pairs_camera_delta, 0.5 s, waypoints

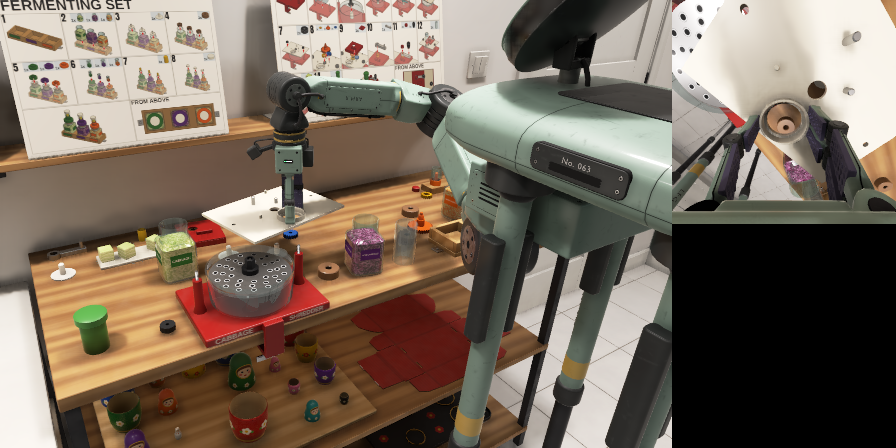R -94 -31 1124, -1 90 44, 0 -44 90, 60. Base. Camera 632, 3 -90 -44

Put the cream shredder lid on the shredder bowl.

position x=-34 y=+72 z=-94 rotation rx=+0.2 ry=+11.5 rz=+7.5 grip=-9 | base forward=+0 left=+0 turn_left=+0.0
